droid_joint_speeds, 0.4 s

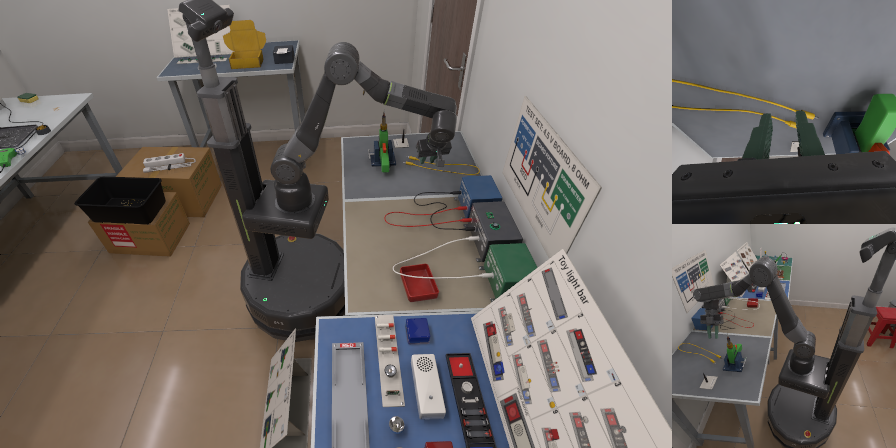R joints -7 37 69 29 81 -109, 570 110 878, -17 46 -87, -94 -34 0, 26. Torso joints 304. Base. Camera 562 -1129 1699, -21 70 -68, 97 23 -6

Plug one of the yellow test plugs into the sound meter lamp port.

[-0.27, 0.10, -0.12, -0.23, 0.33, -0.69, 0.76, 0.000, 0.000, 0.000, 0.000]
